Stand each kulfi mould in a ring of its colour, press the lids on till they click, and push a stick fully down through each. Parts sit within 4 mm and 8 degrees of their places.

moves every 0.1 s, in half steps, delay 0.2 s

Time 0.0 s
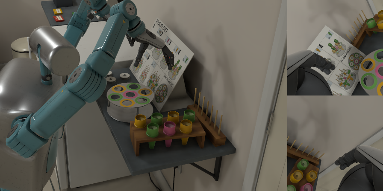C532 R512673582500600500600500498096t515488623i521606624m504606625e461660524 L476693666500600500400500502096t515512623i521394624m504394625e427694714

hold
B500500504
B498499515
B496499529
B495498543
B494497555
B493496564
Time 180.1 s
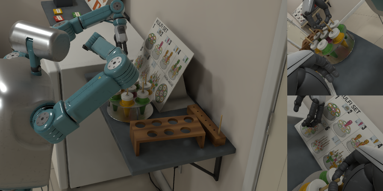C532 R478723650508600506576490565000t518536606i519553608m506544569e486672564 L476728708500600500468500595055t515488624i522419625m504419625e410703711

R500502500t500497500i500502500
Rt500497500i499503500
Rt500494501i499508500m500500502
Rt500496501i499508500
Rt500499500m500499503
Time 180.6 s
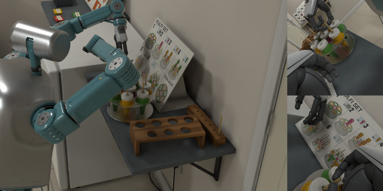C532 R478725650508600506576490565002t518533606i519556608m506544569e486672564 L476728709500600500468500595055t515488624i522419625m504419625e410703711

Rm500500502
Rt500501500m500500502
R500484500m500501502
R500458500
R516442489m500500501
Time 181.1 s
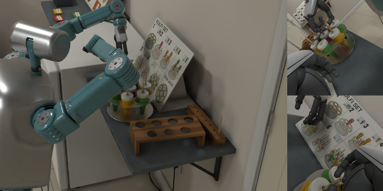C532 R478725650508600506576490565008t518530606i518564608m506543572e486672564 L476728709500600500468500595055t515488624i522419625m504419625e410703711

R544442471
R572458455e518502439
R588482444499502502500e524512431
R595500440e528524428
R597508439500502500500e526530430
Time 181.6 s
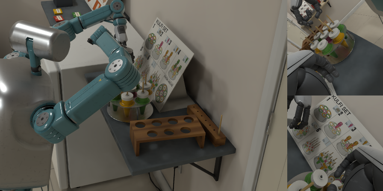C532 R486713645508600506575490565008t518530607i518564608m506543574e487670556 L476728709500600500468500595055t515488624i522419625m504419625e410703711

R597510439500502500500
R595510440500502500500
R595512440498502501500
R597514439498502501500
R597514439e506526455
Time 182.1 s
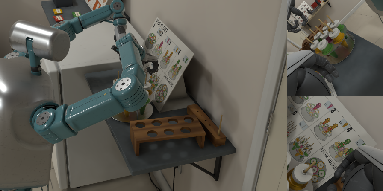C532 R511714629506600505577492564008t518530607i518564608m506543574e493678538 L476728708500600500468500595055t515488624i522419625m504419625e410703711

R595512440500502500500
R595512440500504500500
R595514440
R595514440500502500500
R595512440500502500500e504516491
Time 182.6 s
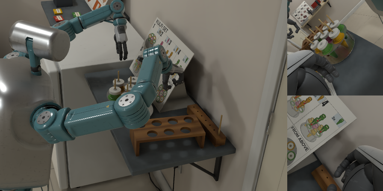C532 R537717614506600505578493562008t518530607i518564608m506543574e496686527 L476728709500600500468500595055t515488624i522419625m504419625e410703711

R595514440
R597512439500502500500
R595516440498502501500
R593520441
R581524448499502498500
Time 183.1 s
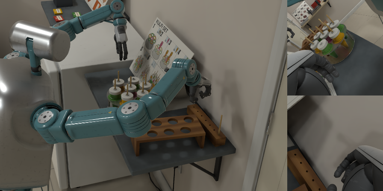C532 R562721598504600504579494561008t518530607i518564608m506543574e497692525 L476728709500600500468500595055t515488624i522419625m504419625e410703711

R563526459
R539522477499502498500
hold
R504502499
hold
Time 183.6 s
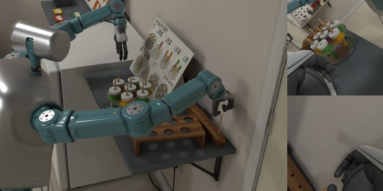C532 R580727586504600504580494560008t518530607i518564608m506543574e500697533 L476728709500600500468500595055t515488624i522419625m504419625e410703711

hold
R500504500
R498508499
R498516499
R500522500t500503500i500497500
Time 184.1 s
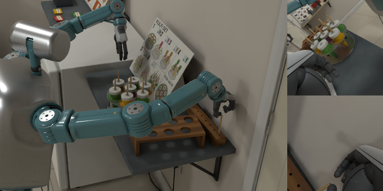C532 R581727585505600504580494560008t518530607i518564608m506543574e500697533 L476728709500600500468500595055t515488624i522419625m504419625e410703711

R501524502t500502499i500498499m500500499
R500522500t500502500i500498500m500500501
R500514500t500500499i500498499m499500500
Rm500500498
Rt500499500i500499500m500501500
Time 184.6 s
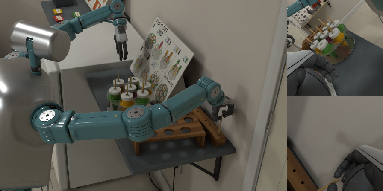C532 R581733585505600504580494560005t518532606i518562608m506543574e501700531 L476728709500600500468500595055t515488624i522419625m504419625e410703711

Rt500501500i500499500m500500499
Rt500504501i500496501m500500502
Ri501495500
Rt500504500i501495500
Ri501495500
Rt500502500i500495500
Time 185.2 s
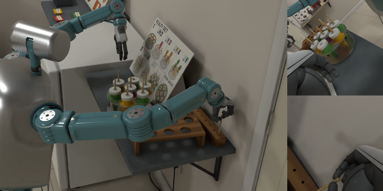C532 R581733586505600504580494560000t518535606i519557608m506543574e501700531 L476728709500600500468500595055t515488624i522419625m504419625e410703711

Rt500498499i500499499
Rt500499499m500500498
Rt500502499i500498499m500500497
Rm500500497
Rm500500497
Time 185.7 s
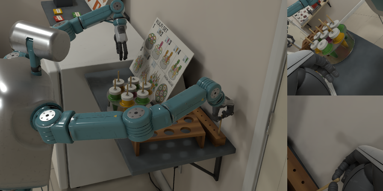C532 R581733586505600504580494560000t517535606i519554608m506543573e501700531 L476728709500600500468500595055t515488624i522419625m504419625e410703711

hold
Rm500500498
hold
R500486500e500486506
R500464500
R498440501
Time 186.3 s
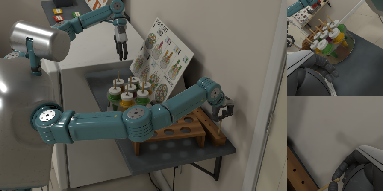C532 R581733585505600504580494560000t517536606i519554608m507544569e501700531 L476728709500600500468500595055t515488624i522419625m504419625e410703711

R498432501
R487426512
R465422531
R443424547
R427436560e483458492
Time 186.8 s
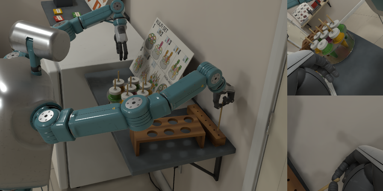C532 R579717587505600504580494560000t517536606i519554608m507544569e499693535 L476728709500600500468500595055t515488624i522419625m504419625e410703711

R419450566
R416460569
R414464570
R414466570
R412468570502500499500e483466515
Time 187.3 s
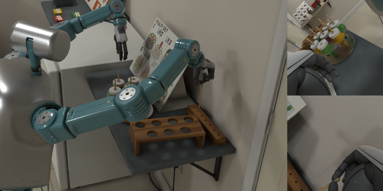C532 R559702603505600504580494560000t517536606i519554608m507544569e496684535 L476728708500600500468500595055t515488624i522419625m504419625e410703711

R412470570
R414470570
R414470572
R414470572e476464546
R412468570
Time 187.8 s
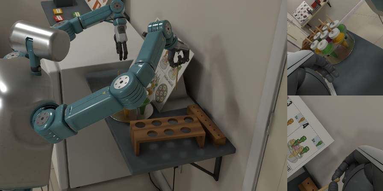C532 R536694622506600504580493560000t517536606i519554608m507544569e492676540 L476728709500600500468500595055t515488624i522419625m504419625e410703711

R412470570
R412474572
R412486572502500499500
R410496573e464476556
R417522567
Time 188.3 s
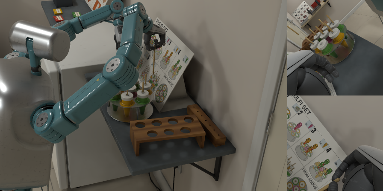C532 R513686641506600504580493560000t517536606i519554608m507544569e485667554 L476728709500600500468500595055t515488624i522419625m504419625e410703711

R429552557
R451570541
R475568522
R490548507
R496524501
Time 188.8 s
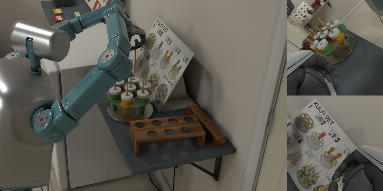C532 R495697655506600505580492559000t517536606i519554608m507544569e480665566 L476728709500600500468500595055t515488624i522419625m504419625e410703711

R500506500
hold
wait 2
R500502500501500498500
R501504502
R501504502501500498500
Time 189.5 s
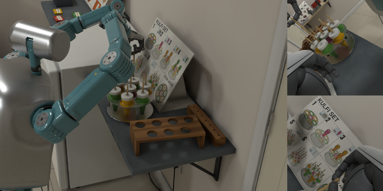C532 R494702656506600505580492560000t517536606i519554608m507544569e481667566 L476728709500600500468500595055t515488624i522419625m504419625e410703711

R500506500e496494495
R500512500
R500514500
R500514500
hold
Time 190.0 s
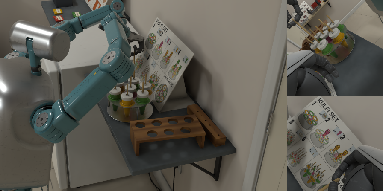C532 R495703656508599506580490559000t517536606i519554608m507544569e481667566 L476728709500600500468500595055t515488624i522419625m504419625e410703711

hold
hold
R500516500
R500536500
R500550500
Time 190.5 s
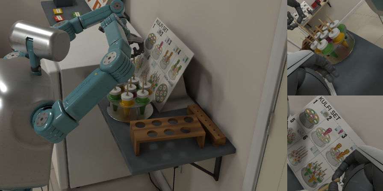C532 R495705656508599506580490559000t517536606i519554608m507544569e482667566 L476728709500600500468500595055t515488624i522419625m504419625e410703711

R500556500
R500556500
R500554500
R500544500e507510502
R500532500t501501500
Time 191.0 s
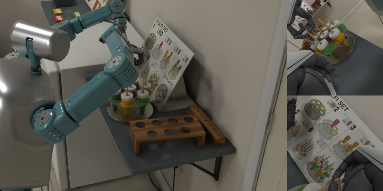C532 R495718656508600506580490559000t517536606i519554608m507544569e485672566 L476728709500600500468500595055t515488624i522419625m504419625e410703711

R500518500i500499500
R500510500t500499500i500501500
Rt500499500i500502500
Rt500498500i500502500
Rt500497500i500503500
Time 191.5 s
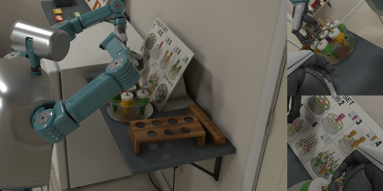C532 R495724656508600506580490559000t518535607i519554608m507544569e486674566 L476728709500600500468500595055t515488624i522419625m504419625e410702711

Rt500494500i499508500m500500501
Rm500500502
Rt500498500i499505499m500500504
hold
hold
R501478498m500500501
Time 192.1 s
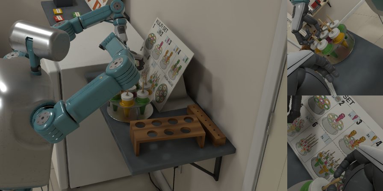C532 R495725656508600506580490559008t518529607i518563608m507543571e486674566 L476728709500600500468500595055t515488624i522419625m504419625e410702711

R504454491m500500501
R513436471
R524432452t500497500i500503500
R532434437t499492500i499508500e501478435
R532438431t498487501i498513500
